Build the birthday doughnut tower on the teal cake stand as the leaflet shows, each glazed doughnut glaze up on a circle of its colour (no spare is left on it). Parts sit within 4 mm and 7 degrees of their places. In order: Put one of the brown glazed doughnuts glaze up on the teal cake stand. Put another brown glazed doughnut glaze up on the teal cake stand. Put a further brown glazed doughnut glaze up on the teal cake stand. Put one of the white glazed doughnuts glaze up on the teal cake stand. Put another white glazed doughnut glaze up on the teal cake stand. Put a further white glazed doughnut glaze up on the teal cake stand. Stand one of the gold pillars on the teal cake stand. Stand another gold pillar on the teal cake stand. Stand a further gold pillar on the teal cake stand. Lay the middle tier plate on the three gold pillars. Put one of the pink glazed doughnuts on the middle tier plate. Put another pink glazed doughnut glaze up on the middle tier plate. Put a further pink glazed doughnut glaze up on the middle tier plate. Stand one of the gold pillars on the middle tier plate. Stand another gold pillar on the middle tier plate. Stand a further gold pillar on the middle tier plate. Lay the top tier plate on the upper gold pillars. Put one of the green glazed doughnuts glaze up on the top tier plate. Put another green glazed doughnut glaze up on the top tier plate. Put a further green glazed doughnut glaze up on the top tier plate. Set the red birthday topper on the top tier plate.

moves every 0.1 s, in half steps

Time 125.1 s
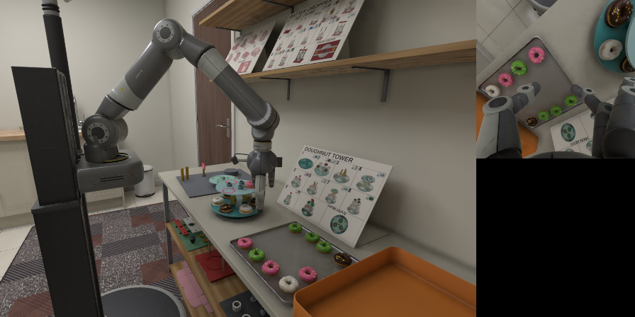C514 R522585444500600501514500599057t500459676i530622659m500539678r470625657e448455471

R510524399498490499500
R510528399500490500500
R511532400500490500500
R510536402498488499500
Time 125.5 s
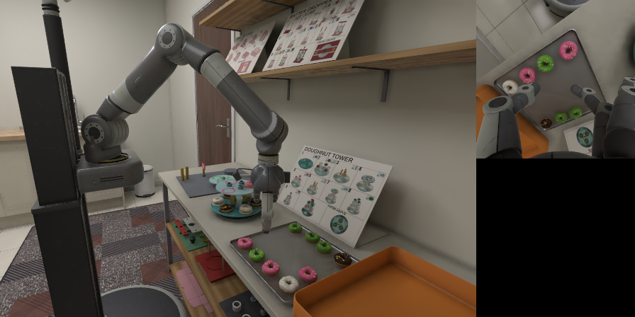C514 R524590425499600501507499600057t500459676i530622659m500539678r470625657e455461458

R509540406498488499500
R509548416498492499500e525540454
R508554431500494497500e525540461
R505546458
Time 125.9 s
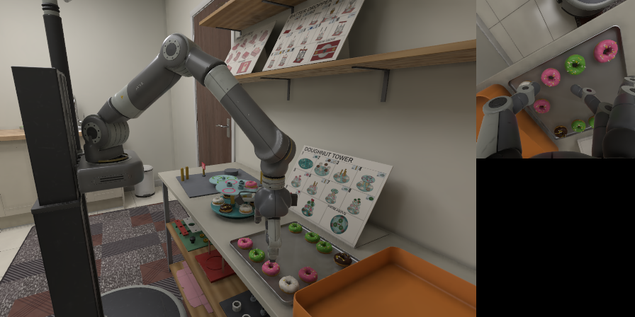C514 R526600406500600500500500600057t500459676i530622659m500539678r470625657e461471447

R502534481498498499500
R501520496
hold
hold
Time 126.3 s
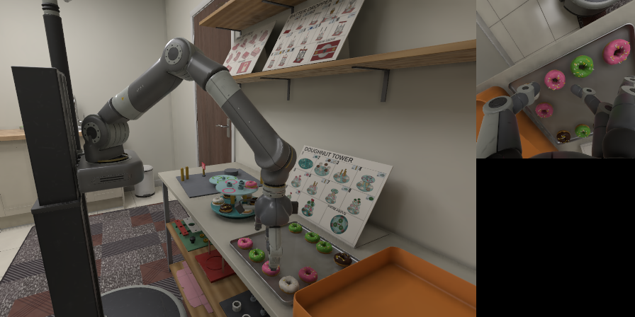C514 R527605403500600500499500600057t500459676i530622659m500539678r470625657e463474445

hold
R500512500
R500524500
R499534502
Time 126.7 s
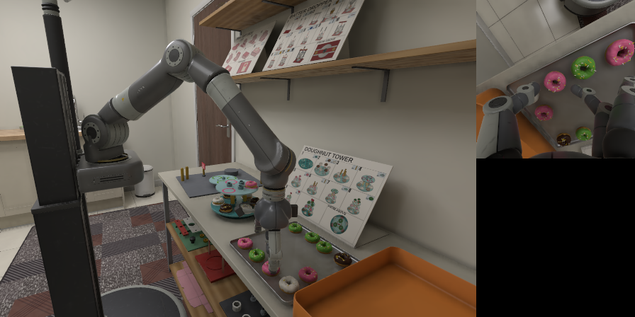C514 R527608403500600500499500600057t500459676i530622659m500539678r470625657e463475445

R499536502
R500534500
R500526500
R500516500
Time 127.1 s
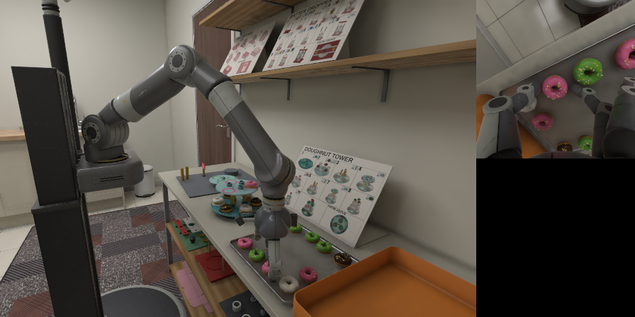C514 R527614403500600500499500600057t500459676i530622659m500539678r470625657e466479444

hold
hold
Rt500504500i500502498m500496500
Rt500505500m500490500
Rt500505500
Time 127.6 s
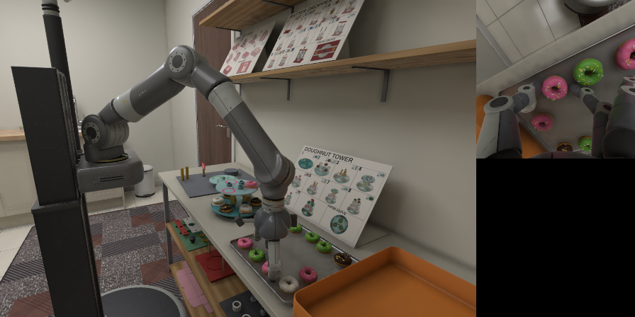C514 R527614403500600500499500600052t500461676i530622660m500536678r470625657e466479444

Rt500505500m500496500
Rt500505500m500497500
Rt500505500
Rt500502499m500496499r500499501
Rt500503499i500499500m500495499r500495504
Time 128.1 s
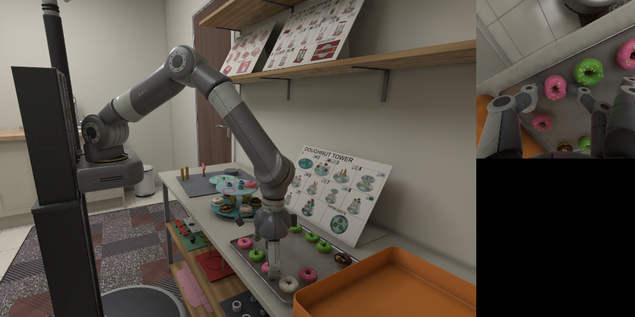C514 R527614403500600500499500600042t500466676i530621660m500530678r470625657e466479444

Ri500498502r500494505
Ri500498502r500493506
Rt500502500m500497500r500492506
Rt500502500i500499500
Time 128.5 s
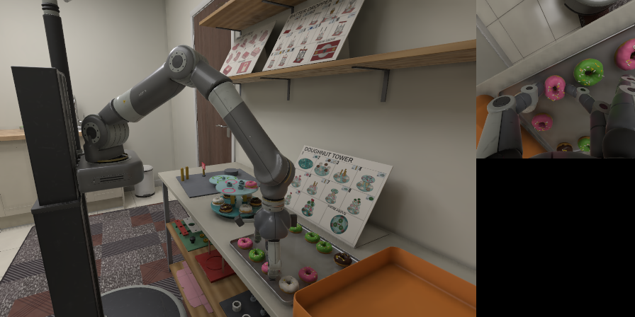C514 R527614403500600500499500600037t500467675i530618663m500527677r470618662e466479444

R500498500r500496502
R500486500t500503500i500499501m500497500r500497502
R499472502t500502500i500495503m500498500
R495462514i500496503r500501500
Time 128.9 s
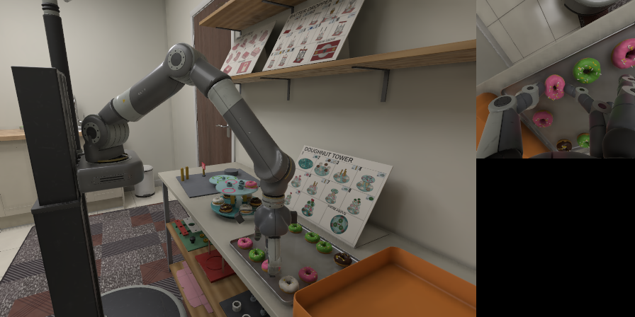C514 R526611404500600500499500600034t500469675i530616664m500525678r470612667e465477444

R488456529500498500500i500500499r500502498
R478454554500490500500r500504497
R471454576500484500500i500505497m500499500r500504497
R466458587502482501500i500504497m500500501r500505496
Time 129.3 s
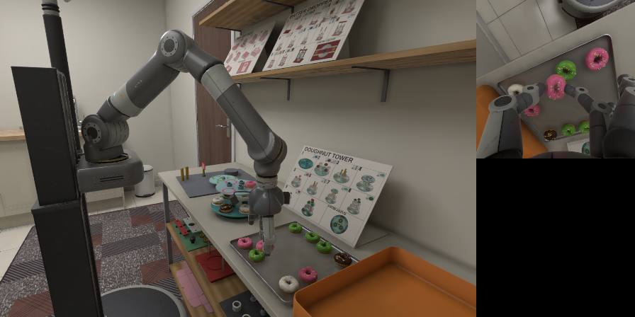C514 R522601415501600500492500600033t500469675i530616664m500525678r470615664e458466451

R465462592502480501500i500503498r500504497e457444550
R465464592499478502500i500503497r500504497
R462466595499478502500m500499499
R462468595500480503500
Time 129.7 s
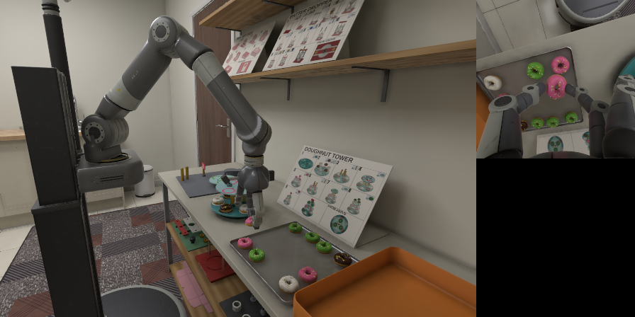C514 R514592435501600499476501597034t500469675i530617664m500526679r470620661e448455461

R464470593502480501500i500506495r500501499
R464472596502480501500
R463472598500478503500r500501499
R461474596500478503500
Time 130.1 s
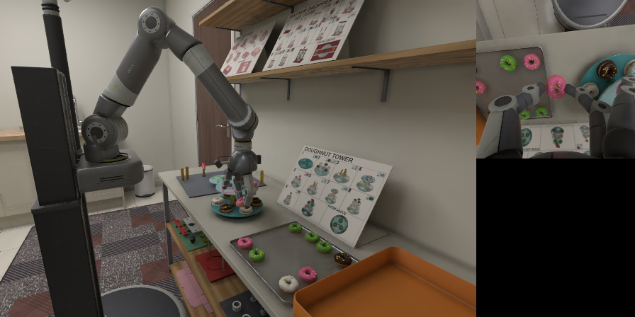C514 R506585456501600500461501592034t500469675i530621660m500526678r470621660e437447469

R461476596502480501500i500502498
R463480598502480501500
R464482596500480500500
R465488592500482500500
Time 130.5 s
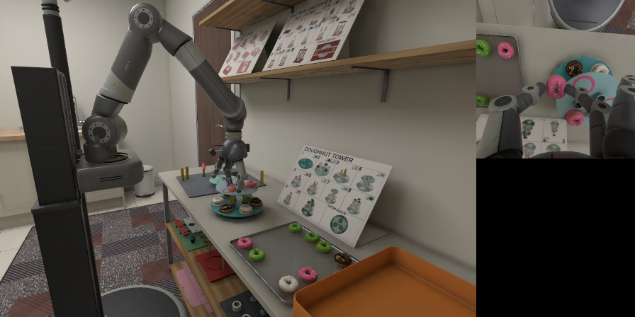C514 R498580478501600500447501585034t500469675i530620661m500526678r470621660e427442475

R466494583500486503500
R478504561500492503500
R486512537502496501500
R492510517
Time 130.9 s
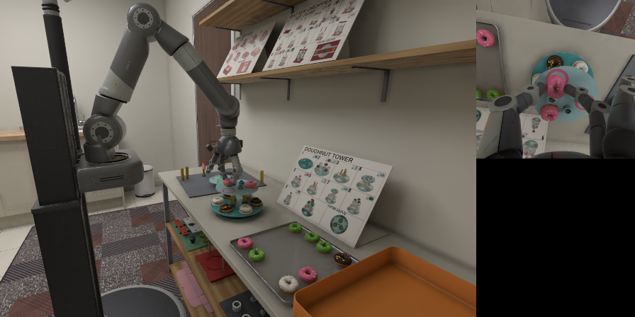C514 R492580492500600500441500581034t500469675i530620661m500526678r470621660e425441478

hold
hold
hold
R501512498
